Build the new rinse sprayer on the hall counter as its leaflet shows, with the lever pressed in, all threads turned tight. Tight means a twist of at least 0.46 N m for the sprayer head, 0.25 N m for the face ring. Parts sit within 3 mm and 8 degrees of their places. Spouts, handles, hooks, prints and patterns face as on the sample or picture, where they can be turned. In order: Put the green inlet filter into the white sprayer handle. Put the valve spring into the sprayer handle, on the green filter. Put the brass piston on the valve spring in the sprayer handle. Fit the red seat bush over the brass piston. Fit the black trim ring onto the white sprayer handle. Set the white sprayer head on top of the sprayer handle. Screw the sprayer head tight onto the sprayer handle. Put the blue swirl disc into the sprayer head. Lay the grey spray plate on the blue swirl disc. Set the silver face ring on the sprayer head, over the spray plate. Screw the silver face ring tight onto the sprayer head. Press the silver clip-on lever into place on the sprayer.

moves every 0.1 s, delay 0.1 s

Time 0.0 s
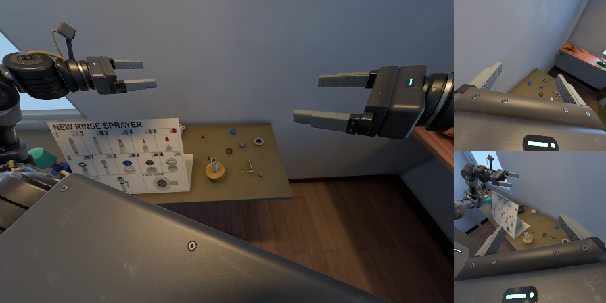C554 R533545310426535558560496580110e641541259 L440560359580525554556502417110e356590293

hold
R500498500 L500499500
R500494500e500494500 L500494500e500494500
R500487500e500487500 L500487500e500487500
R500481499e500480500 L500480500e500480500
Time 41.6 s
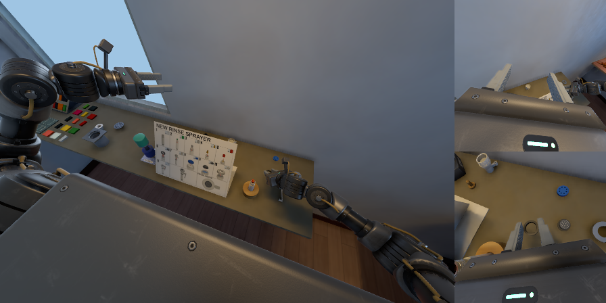C554 R548673340482572567597500526030e612624250 L446576372574534558561501421067e357588297

R475453462500493500500 L531561533490485510500e534514543
R471462458499492500500 L533561531489483509500e547523547
R469474457499492500500e494499511 L536560528488481509500e558526549
R469486460499492500500 L539560526488478509500e563514551
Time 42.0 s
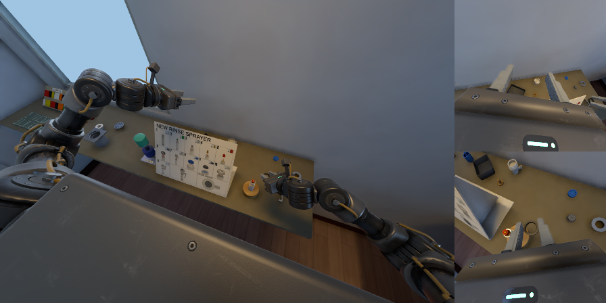C554 R538655325476572565594500535030e615621251 L459600385556551566576500435066e370592313

R474499472499493500500 L541557524487476508500e564498552
R481506486499495500500 L541555520487474507500e569486552
R489506495 L541550515487473506500e575480550
R496503499500499500500 L540545510488473505500e579473545
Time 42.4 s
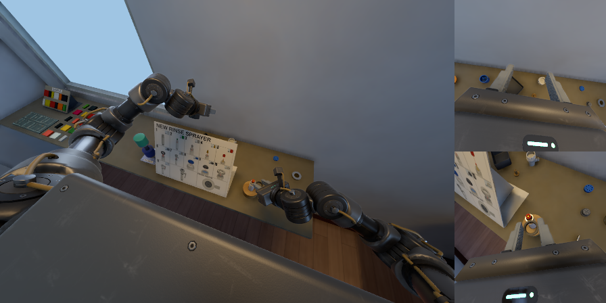C554 R529654315470572563590500543030e611623253 L475623394527568568593499464066e395594332

R500501499 L539540506489474503500e580462538
L537538501490474502500e580458530
L536536498490474501500e582464519
L535543493490473500500e584479506
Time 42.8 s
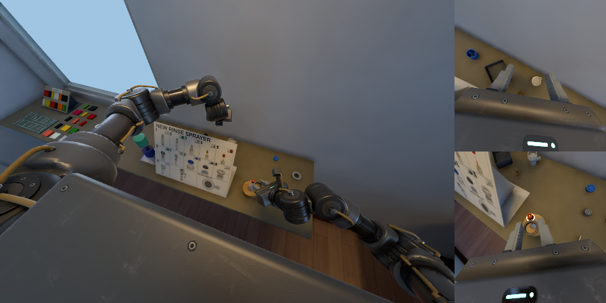C554 R528655315470572563590500543030e610624252 L490640396501578562600500499066e426581348

L536552490490472499500e584492495
L527559493492476498500e571507487
L516562499495483498500e550523482
L504554504497491498500
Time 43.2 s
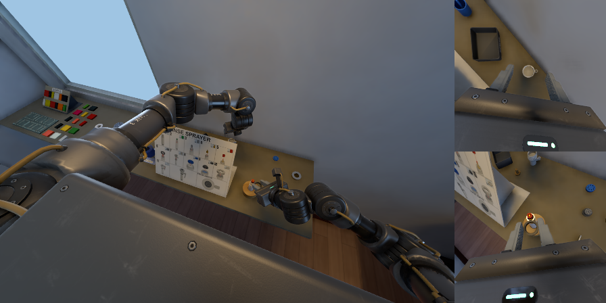C554 R528654315470572563590500543030e610623252 L502660394482585549594500534066e458577347

L498541505498496499500
L496523504
hold
hold
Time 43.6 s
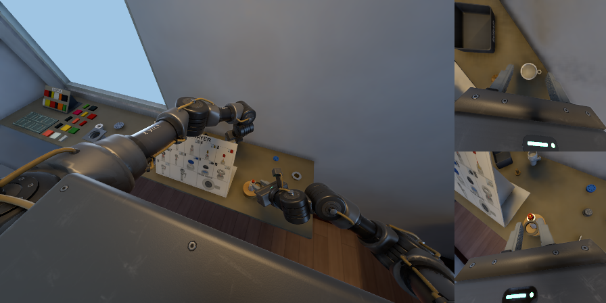C554 R528655315470572563590500543030e611624252 L503674395480587546592500540066e468586341

hold
hold
L499501500
hold
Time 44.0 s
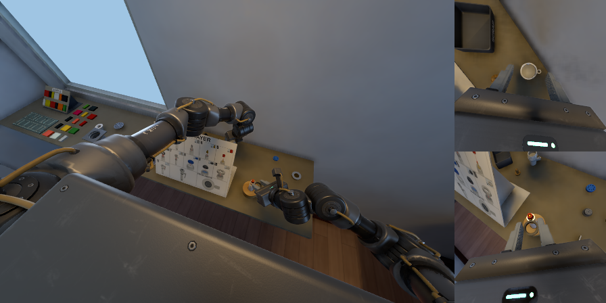C554 R528655315470572563590500543030e610624252 L503674396480586546592500539066e467586342

L500502500
L500502499
L500501499
hold
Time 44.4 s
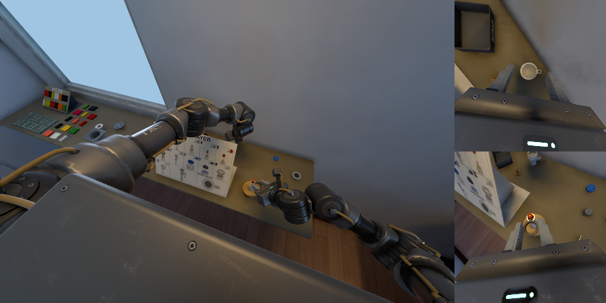C554 R528655315470572563590500543030e610624252 L503675395480587546592500539066e467586342

hold
R496502508 L498508503500500500490
R493503515 L497515506
R492503517 L497519505
R493503514 L498518504
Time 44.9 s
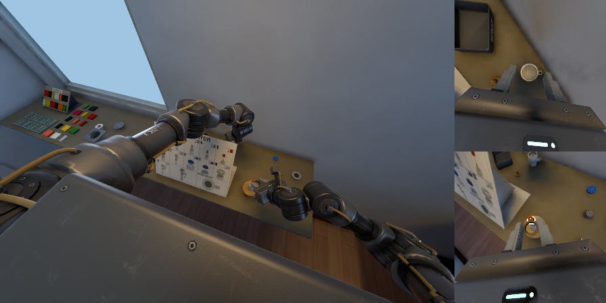C554 R527655318470572563590500543030e609624254 L502678397480587546592500539056e468588341

R495503510 L499516502
R497503506 L499513502
R499503503 L500507501
R500505501 L500503500
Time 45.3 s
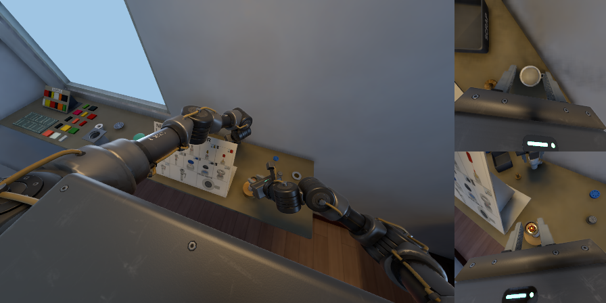C554 R525656322470572562590500543030e606624255 L502684398480587546592500539056e470592338

R500508500
R499511499
R499512499
R500512500
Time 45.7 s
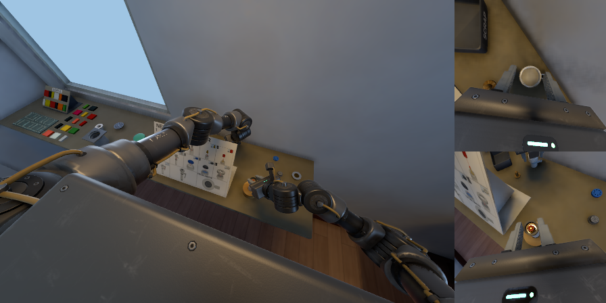C554 R524659323470572562590500543030e606626253 L502685398480587546592500539056e471592337

R501512500
R500512500
R500509500
R500506500
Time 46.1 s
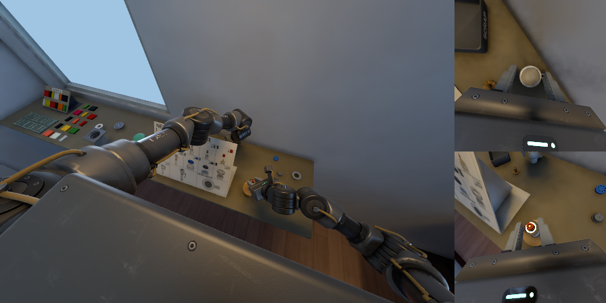C554 R524664323470572562590500543030e606627250 L502685398480587546592500539056e471592338

R500503499
hold
hold
R500501500
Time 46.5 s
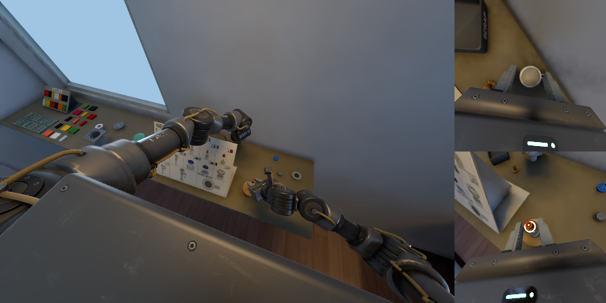C554 R524666323470572563590500543030e606628249 L502685398480587546592500539056e471592338

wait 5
L501500500
hold
hold
hold
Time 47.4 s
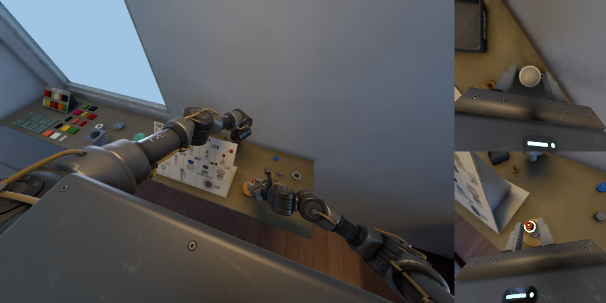C554 R525666323470572563590500543030e606628249 L502685398480587546592500539056e471592337

R500500500500500500511 L500501500500500500482
hold
hold
L500500499
hold
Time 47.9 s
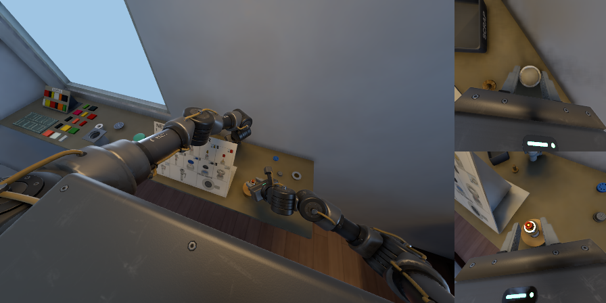C554 R525666323470572562590500543041e606628249 L502685398480587546592500539041e471592337

hold
hold
R502491494 L500486498
R505481488 L502471496
R508474485 L504451493500502499500
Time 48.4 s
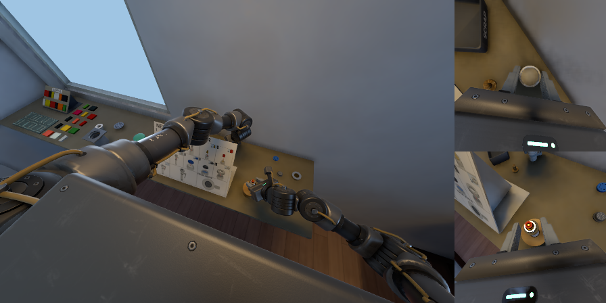C554 R525665322470572562590500543041e607628249 L502683397480587546592500539041e470591338

R510476485500501500500 L507441488499505500500
R517484488500504500500 L511432484499509500500
R526496491501506500500 L517434478499513500500e490452515
R539509493502509501500 L525440469498520499500e493440513
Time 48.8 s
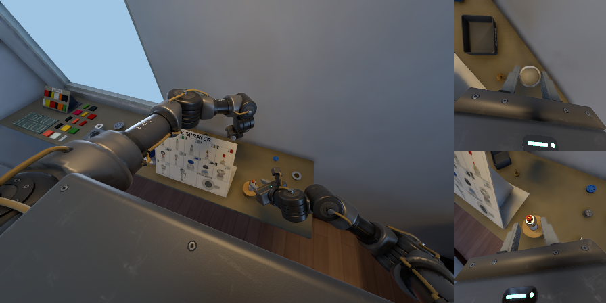C554 R529655316471572563591500541041e611624250 L505661393484587547594500533041e462579346

R550519491502511501500 L532447459497527500500e499433508
R558525488502515501500 L534459447496535501500e501437504
R561528487502518500500 L534470439495540501500e503444499
R562528486502521499500 L528481433495543502500
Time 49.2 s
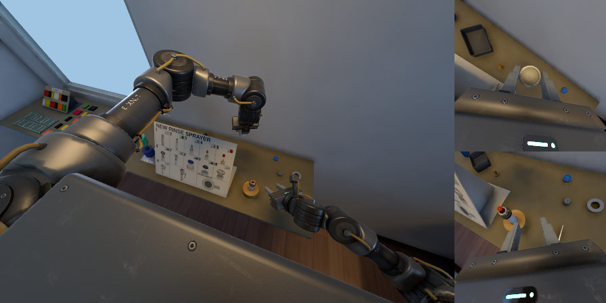C554 R547662313480570568596501527041e618626228 L516640378502588547600499498041e460554350

R562526487501523499500 L522487430496544502500
R558518489500525499500 L511495428498542501500
R549510491499525499500 L501503427500537499500
R535504493499522499500 L490514428501531498500
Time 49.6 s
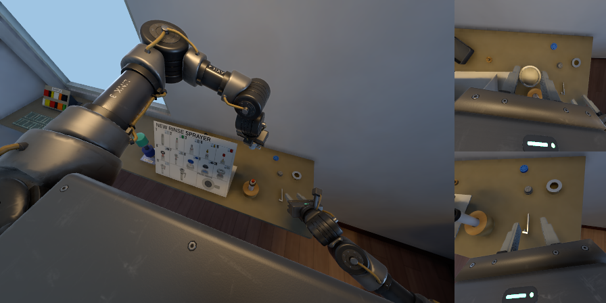C554 R571670308501570572600501498041e619628208 L525633351524590536583501444041e459543349

R521500496499516500500e478512496 L481523435502524497500
R510500499500509500500e485507500 L476531444502518496500
R504501501e492503502 L477533454502514496500
L485528469501512497500e486542501
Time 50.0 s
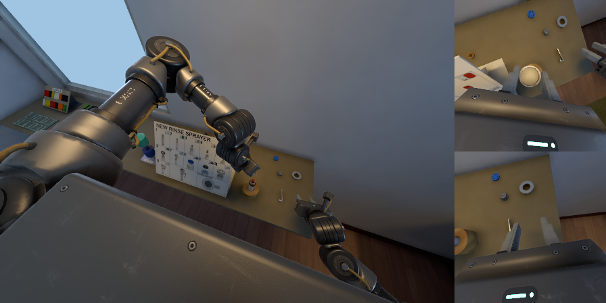C554 R581672306517571568597500475041e612632205 L519641325539588527557500418041e458553350

R500501501500501500500 L494519483501510498500e480535501
R500500500 L499510494
L499504498500502500500
hold
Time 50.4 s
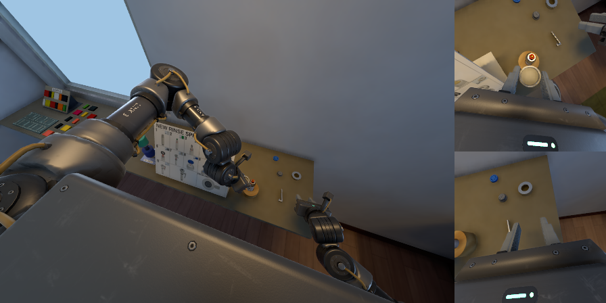C554 R581672306518571568596500474041e611633205 L515650316545586523546500411041e453567350

hold
L501500500
hold
L501501501
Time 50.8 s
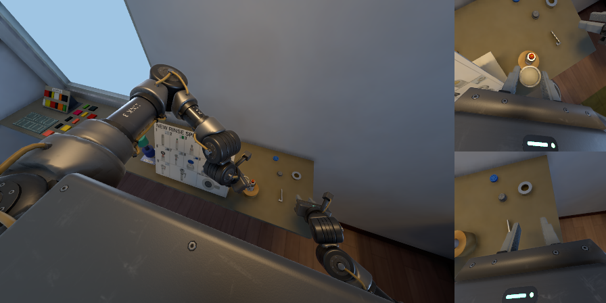C554 R581672305519571568596500474041e611633205 L515650316545586523546500411041e452567350

L509501504
L517502508
L521502510
L519503509
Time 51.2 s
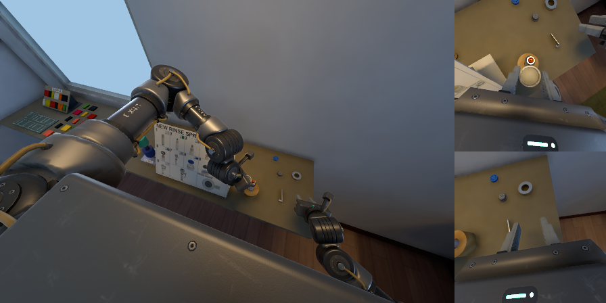C554 R581672305519571568596500474041e611633205 L519650317545586523546500411041e454567350

L516502508
L512502506
L508502504
L505503502
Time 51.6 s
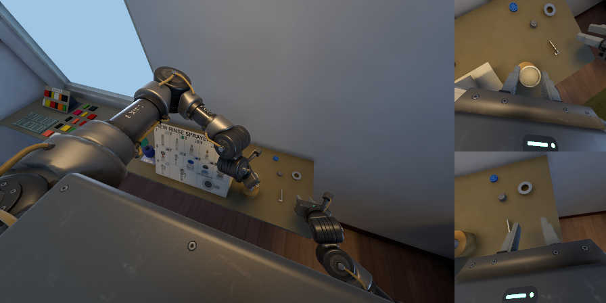C554 R581672305519571568596500474041e611633205 L525651321545587523546500411041e455568350

L503503502
L501505501
L500507500
L499510500
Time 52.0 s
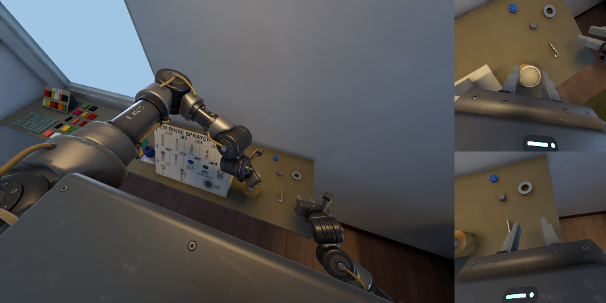C554 R581672305519571568596500474041e611633205 L527652322545587523546500411041e455569349

L500511500
L500511500
L500508500
L500506500
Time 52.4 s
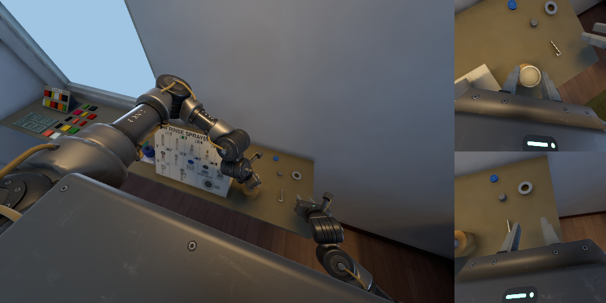C554 R581672305519571568596500474041e611633205 L527656322545587523546500411041e454573349

L500504500
hold
hold
hold
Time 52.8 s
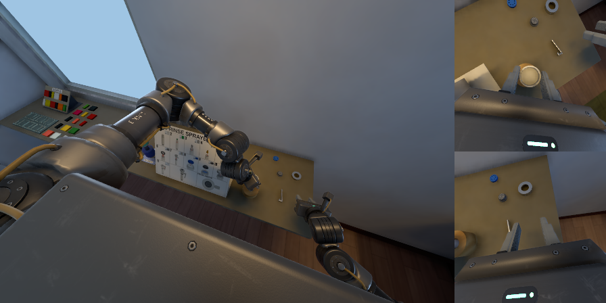C554 R581672305519571568596500474041e611633205 L527658322545587523546500411041e454575349

L500500500500500500511
hold
hold
hold
hold
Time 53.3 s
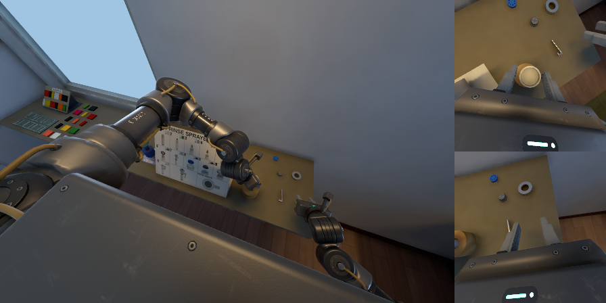C554 R581672305519571568596500474041e611633205 L527658322545587523546500411052e454575349

hold
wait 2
R490501502503495499505 L495488497500500500503
R479501504507489498500 L490477495
R466501505512482498500 L489472494499498500500
